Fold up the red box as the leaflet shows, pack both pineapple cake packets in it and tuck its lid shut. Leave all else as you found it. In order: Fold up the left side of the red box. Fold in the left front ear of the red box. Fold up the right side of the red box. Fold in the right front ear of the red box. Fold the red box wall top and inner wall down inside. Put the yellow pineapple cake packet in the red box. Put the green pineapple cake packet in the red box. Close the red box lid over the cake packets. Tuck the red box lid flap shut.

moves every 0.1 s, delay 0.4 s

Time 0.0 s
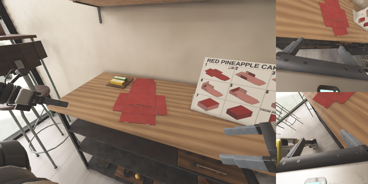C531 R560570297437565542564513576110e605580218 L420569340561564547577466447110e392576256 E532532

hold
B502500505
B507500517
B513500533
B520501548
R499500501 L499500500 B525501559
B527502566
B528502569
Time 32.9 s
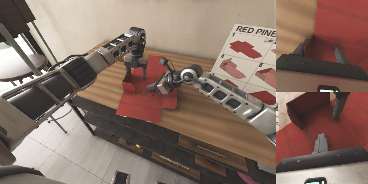C546 R512595348439569538552499585000e595565276 L496597370497600494598502479078e456549317 E511547

R526493499491530506500
R527496498491530507506 L499519500
R528499497492530508500
R528500497494530509506 L499519500
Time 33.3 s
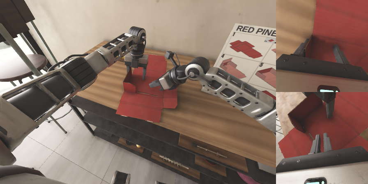C547 R517588347446572544570508571016e598562275 L497597370498600494598501479074e455549316 E511547

R528501497495530510500e510506484
R528503496496529511500
R527505495497526510500
R525509494498520508500
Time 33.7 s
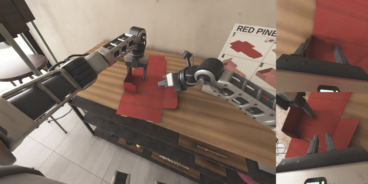C547 R529586345461572557592524532028e603563269 L497597370497600494598501479073e456549316 E511547

R521513495499511504500
R514517497500504501500
R503516500
R493513503499500500500
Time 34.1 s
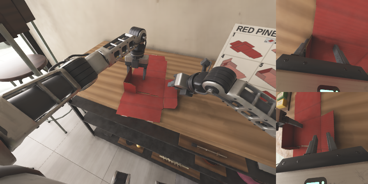C547 R541586342476570567592538493028e607567262 L497597370497600495598501479073e456549316 E511547

R487506505
R484499506
R481491506
R479486506 L499519500
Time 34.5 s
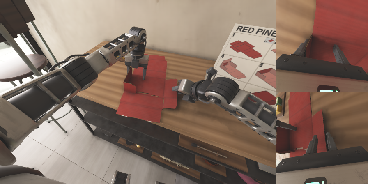C547 R545592340479570568591540487028e609569256 L497597370497600495598502479073e456549316 E511547

R481485505500498502500
R481486504500497502500
R478489502501495502500
R475492500503493503500
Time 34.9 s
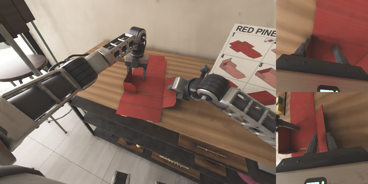C547 R539590342480571568591539486029e605571260 L497597370497600495598502479073e456549316 E511547

R473497501503492504500
R473503503503491504500e493503504
R474509504503491504500e494504502
R478513505503492503500
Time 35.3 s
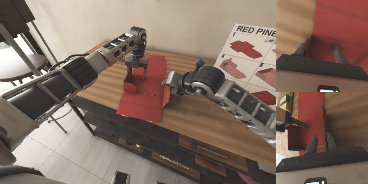C547 R531584343476569568590542490029e600570266 L497597370497600495598502479073e456549316 E511547

R483516504502494503500
R487517504501496502500
R488518504500497502500
R490517503498498501500
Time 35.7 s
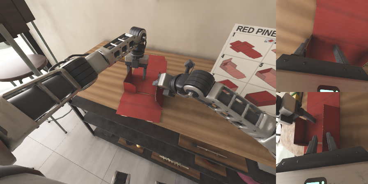C547 R522585343466565568589546502029e597572267 L497597370497600495598502479073e456549316 E511547

R493512503494500497500
R496506503490502492500
R503499502487504487500
R511493500485505484500
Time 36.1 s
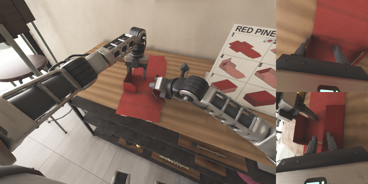C546 R518588344461561569588547508029e596574267 L497597371497600495598502480073e456549317 E511547

R519492499484506482500
R524495498485506482500
R522498498488505485500 L499519499
R517501499491504489500
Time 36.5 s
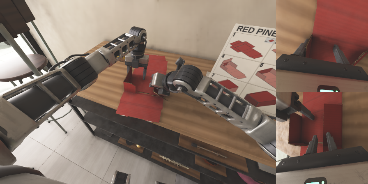C547 R519587344475575561595532498028e592570273 L497597370497600495598502480073e456549316 E511547

R509502500495502494500 L498519499
hold
hold
R500502502500500500500
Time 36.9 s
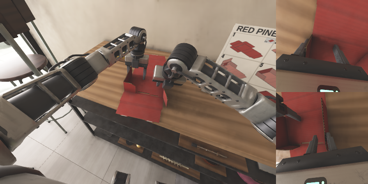C547 R528585342500589546599508486028e587561283 L497597370497600495598502480073e456549316 E511547

R500500502
R500494502e503491503
R503488501500501500506e507482505
R512483495500502499500e512483501
R522484488499503499515e519485495
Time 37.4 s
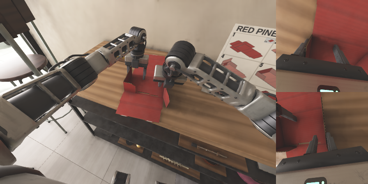C547 R529585342504590544599504485028e586560284 L497597370497600495598502480073e456549316 E511547

R530491482499504499500e528484488
R534502479499504498509e533486482
R528514481499504498500
R519526486
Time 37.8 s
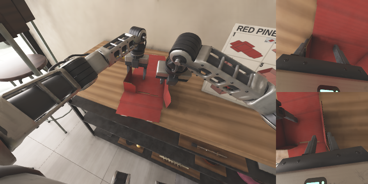C547 R532578339505589544599503483046e589554285 L497597370497600495598501480073e456549316 E511547

R509535490
R501537493499501500500
R492530493
R486520493
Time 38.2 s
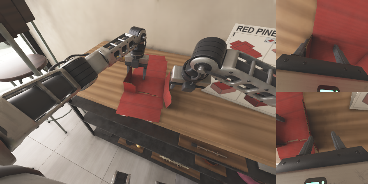C547 R544580331510590544597501478056e601550278 L497597370497600495598501480073e456549316 E511547

R481510493
R479504493
R478502497
R479502501e485495514
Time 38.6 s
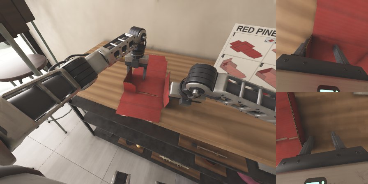C547 R543593326510590543597500476056e603556274 L497597370497600495598501480073e456549316 E511547

R481501508e486488516
R482501514e485491515
R485501520
R490501524500499500493
